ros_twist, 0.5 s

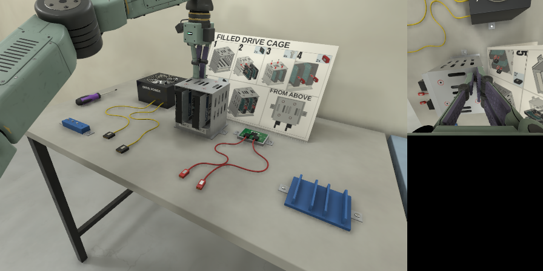R 872 -27 164, 0 0 -100, 98 -22 0, 5. Base. Camera 202 -330 368, 80 32 -51, 40 -92 4

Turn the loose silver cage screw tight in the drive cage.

twist: {linear: {x: 0.009, y: -0.011, z: 0.000}, angular: {x: 0.00, y: 0.00, z: -2.15}}
gripper: {position: 0.005}
cmd_vel: {linear: {x: 0.000, y: 0.000}, angular: {z: 0.000}}
